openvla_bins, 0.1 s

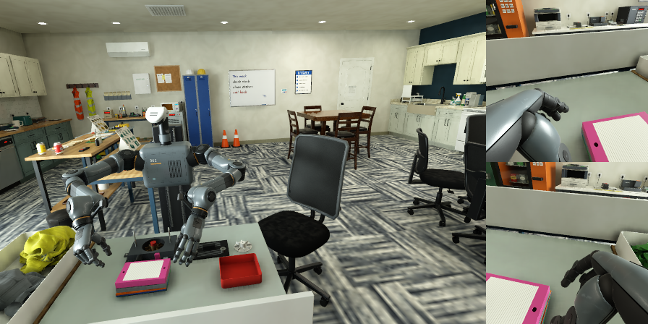R -499 345 912, 54 79 28, -2 35 -94, 28, tips 17 16 123, 26 76 125, 6 44 75, -13 40 67. L -237 326 945, -50 85 15, -24 -31 92, 96, tips 17 12 122, 29 -105 124, 6 -102 125, -18 -105 122. Base. Camera 1491, -4 -96 -28

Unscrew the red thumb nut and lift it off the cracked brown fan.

128 128 128 128 128 128 81 128 126 129 128 131 129 128 128 131 128 128 128 128 128 128 128 128 128 255 128 128 128 128 128 128 128 128 128 128 128 128 128 128 128
